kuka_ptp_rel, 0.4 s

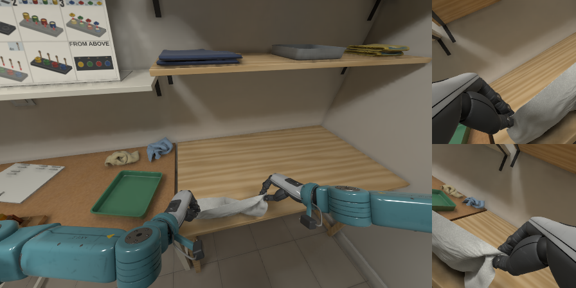R joints 45 88 -72 142 9 -34 90, 383 -236 192, 20 35 -92, 96 13 25, 0, tips 17 43 125, 22 51 126, 7 46 124. L joints 68 29 -94 137 6 -86 103, 381 -4 193, 19 -35 -92, -96 12 -25, 0, tips 12 -41 124, 21 -46 124, 4 -47 125. Torso joints 325. Base. Head -12 38. Camera 147 -18 633, 77 -16 -62, -21 -98 0

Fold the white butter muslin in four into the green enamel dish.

R: PTP_REL {A1 5.30, A2 0.71, A3 4.98, A4 0.75, A5 16.96, A6 -2.13, A7 -9.86}
R: GRIP(0.6)
L: PTP_REL {A1 3.75, A2 -0.26, A3 5.71, A4 0.78, A5 7.63, A6 -1.63, A7 -2.37}
